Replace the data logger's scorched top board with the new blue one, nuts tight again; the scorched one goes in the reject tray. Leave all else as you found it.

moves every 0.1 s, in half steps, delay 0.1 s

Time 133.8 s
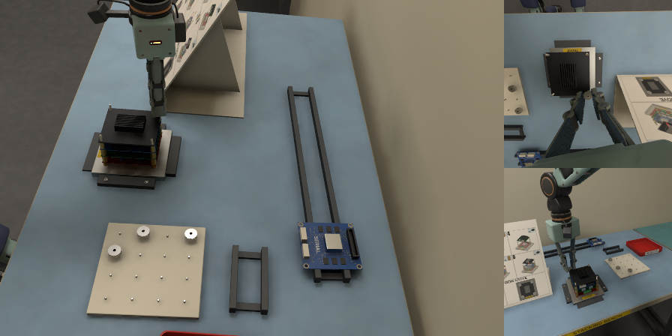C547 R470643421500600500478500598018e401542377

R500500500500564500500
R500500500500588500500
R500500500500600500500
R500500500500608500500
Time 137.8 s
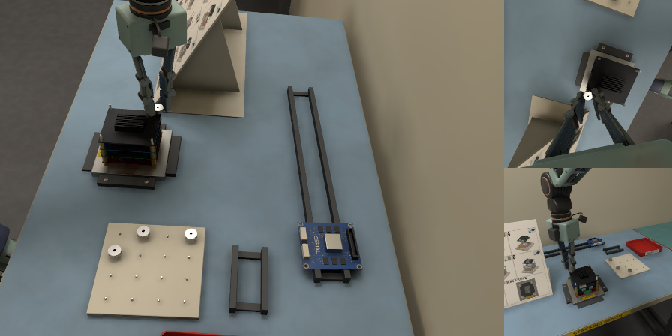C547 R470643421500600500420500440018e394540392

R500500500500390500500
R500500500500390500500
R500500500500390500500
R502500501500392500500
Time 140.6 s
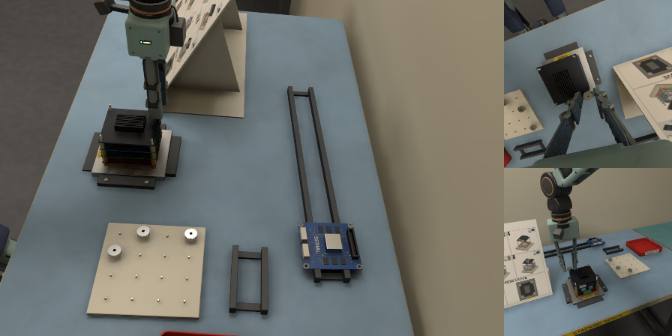C547 R470643421500600500519500598028e400541379

R499500502500610500500
R500500500500610500500
R500500500500608500500
R500500500500610500500
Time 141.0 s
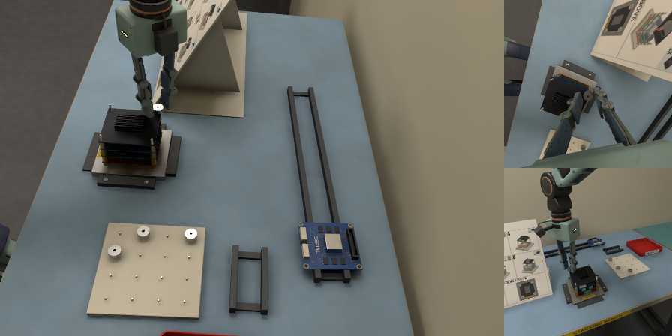C547 R470643421500600500585500553028e398541382

R500500500500610500500
R500500500500610500500
R500500500500610500500
R500500500500608500500
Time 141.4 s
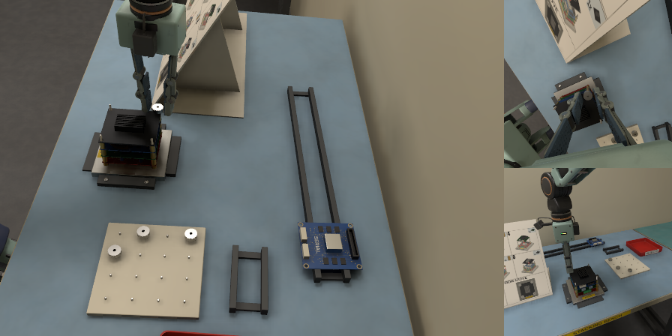C547 R470643421500600500598500482028e397540385

R500500500500608500500
R500500500500608500500
R500500500500604500500
R500500500500594500500
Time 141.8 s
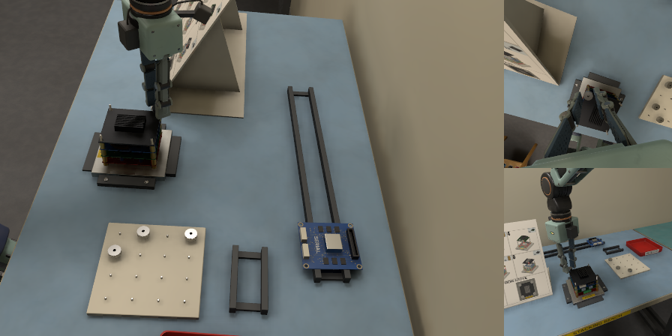C547 R470643421500600500545500411028e396540388

R500500500500568500481
R500500500500510500500
R500500500500454500500
R500500500500418500500
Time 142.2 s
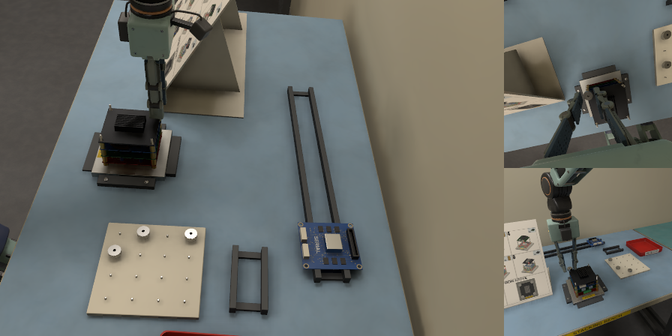C547 R470643421500600500502500400028e395540389

R500500500500398500500
R500498500500392500500
R500498500500392500500
R500496500500390500500
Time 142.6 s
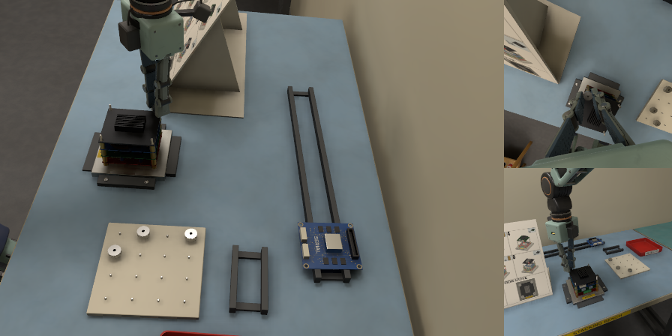C547 R470642421500600500566500425019e396540387

R500496500500390500500
R500494500500390500500
R500494500500390500500
R500494500500388500500
